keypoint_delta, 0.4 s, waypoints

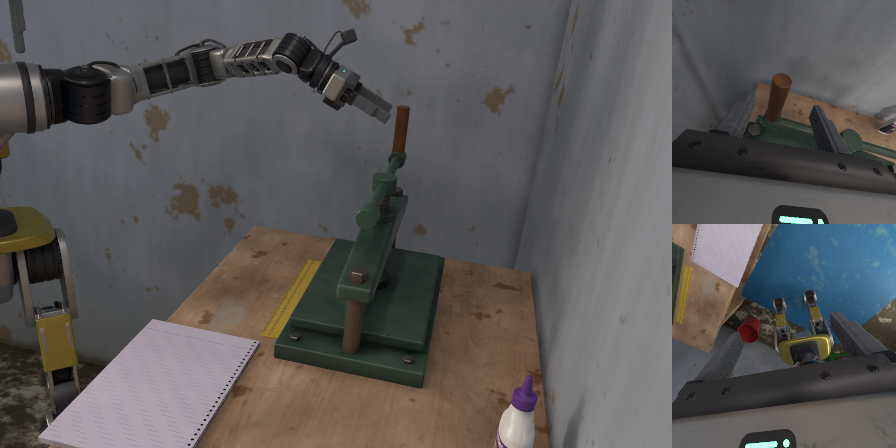R -469 143 831, 0 100 0, -85 0 -52, 110. L 115 274 1192, 89 44 -11, -13 0 -99, 69. Camera 624, 3 40 92, 100 -8 0

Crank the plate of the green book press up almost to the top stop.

R501500500 L549534486529461552503461515
